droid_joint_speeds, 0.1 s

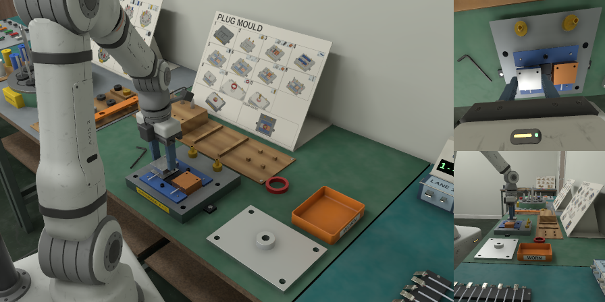R joints -44 10 128 -1 42 -148, 333 263 70, 0 -1 -100, 22 -98 1, 50. Torso joints 365. Camera -23 -626 729, 43 71 -56, 84 -54 -4

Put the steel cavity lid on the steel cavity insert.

[0.02, 0.02, 0.00, 0.06, -0.03, -0.09, 0.64, 0.000]
